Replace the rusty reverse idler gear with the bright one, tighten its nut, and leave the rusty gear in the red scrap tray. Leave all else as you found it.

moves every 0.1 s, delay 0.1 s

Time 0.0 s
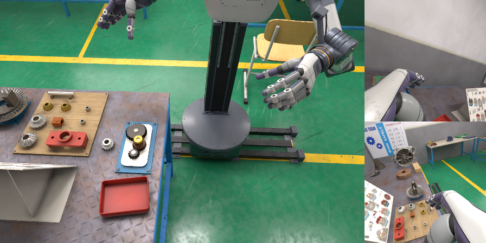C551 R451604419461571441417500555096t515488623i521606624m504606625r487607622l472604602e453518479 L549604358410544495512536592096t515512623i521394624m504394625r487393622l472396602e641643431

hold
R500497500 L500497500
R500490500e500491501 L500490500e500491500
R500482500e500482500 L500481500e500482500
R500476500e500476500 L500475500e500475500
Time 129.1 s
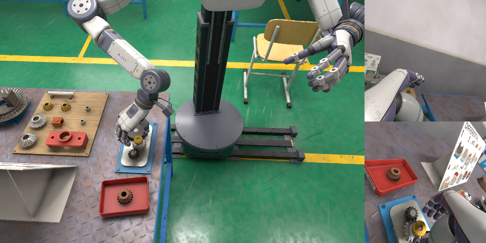C551 R461677371500600500416500445049t515513624i520578625m504576626r487577621l472579609e426604441 L567592360413544477494536593096t515512623i521394624m504394625r487393622l472396602e642632449

Rt500503500
Rt500498500i500503500m500504500r500504500l500503500
R500492500t499486500i501514500m500516500r500516500l500515498
R500480501t499474499i501525500m500527500r500523500l500523494
R496470506495499502500t500476499m500524500r500524500l500520493
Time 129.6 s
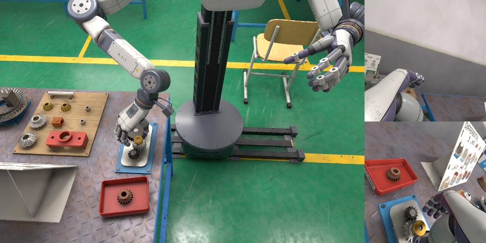C551 R461676371500600500416500445056t515512625i520583625m504582626r487583622l472585609e425604441 L567592360413544477494536593096t515512623i521394624m504394625r487393622l472396602e642632449

R493468515489497504500m500514499l500510495
R489472523480495507500i500504499
R488478527473494509500i500503499
R489483528469493510500
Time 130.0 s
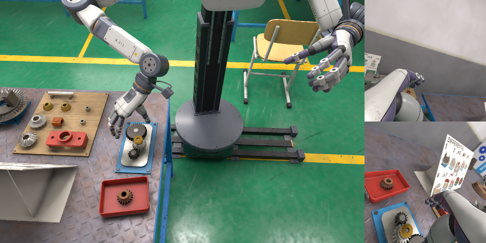C551 R459664375495599486418488443096t515488623i521604625m504606625r487606622l472603603e420598447 L567592360413544477494536593096t515512623i521394624m504394625r487393622l472396602e642632449

R490486527467493511500
R490487526467494512500
R489488526468494513500
R489488525471495512500
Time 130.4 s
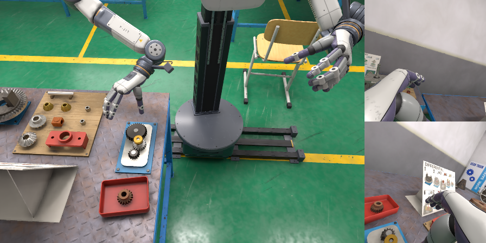C551 R454657384484583446428454449096t515488623i521606624m504606625r487607622l472603603e414594458 L567592360413544477494536593096t515512623i521394624m504394625r487393622l472396602e642632449

R490488524476496510500
R493491516485498506500
R496496508493499503500
hold
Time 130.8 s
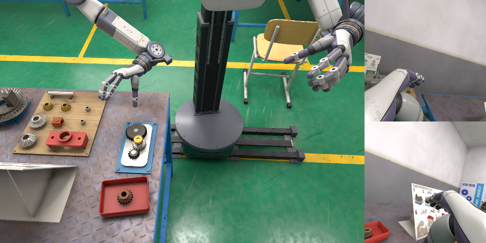C551 R450652392479559422438430464096t515488623i521606624m504606625r487607622l472603603e413595462 L567592360413544477494536593096t515512623i521394624m504394625r487393622l472396602e642632449

hold
hold
hold
hold
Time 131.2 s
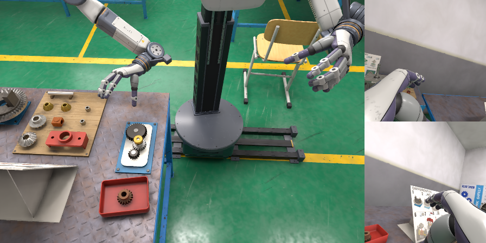C551 R450651392478558421438429465096t515488623i521606624m504606625r487607622l472603603e413595462 L567592360413544477494536593096t515512623i521394624m504394625r487393622l472396602e642632449

hold
hold
hold
hold
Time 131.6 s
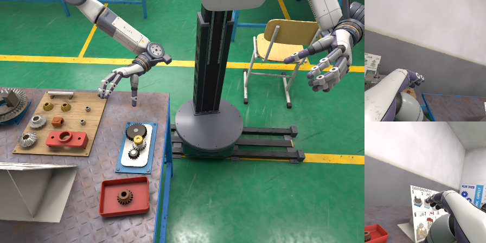C551 R450652392478558421438429465096t515488623i521606624m504606625r487607622l472603603e413595462 L567592360413544477494536593096t515512623i521394624m504394625r487393622l472396602e642632449

hold
hold
hold
hold
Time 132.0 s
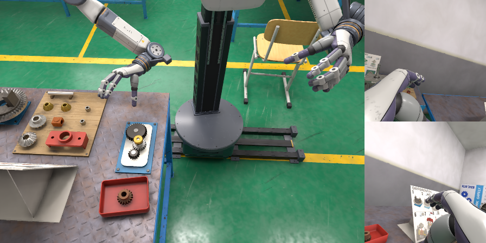C551 R450652392478558421438429465096t515488623i521606624m504606625r487607622l472603603e413595462 L567592360413544477494536593096t515512623i521394624m504394625r487393622l472396602e642632449

done
